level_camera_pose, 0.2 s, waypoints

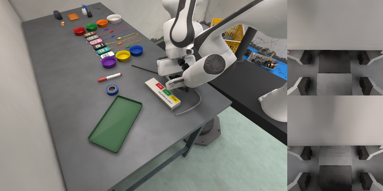R 163 558 571, 16 83 -53, -95 0 -30, 80. L 176 558 530, -16 85 51, 95 0 30, 80. Camera 577, -3 77 63, 100 4 0
R541640393516583447405500470080 L544640383484585551595500530080

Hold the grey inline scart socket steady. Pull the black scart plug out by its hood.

L544640383484585551595500530040
